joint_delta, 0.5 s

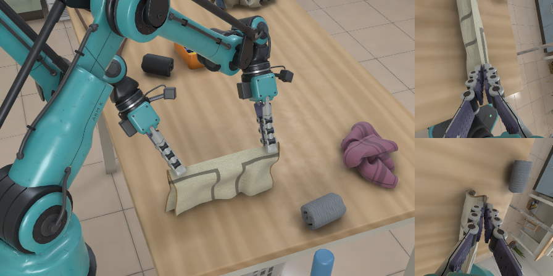R joints 11 49 130 -27 106 28, 547 -397 109, -37 -37 -85, -59 -62 52, 2. L joints -35 34 152 34 72 -8, 393 -243 110, -5 -62 -78, -59 -61 52, 2. Torso joints 181. Camera -363 -686 937, 68 33 -65, 43 -90 -1

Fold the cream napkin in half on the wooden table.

R436642490517528560503 L603623568521562414502
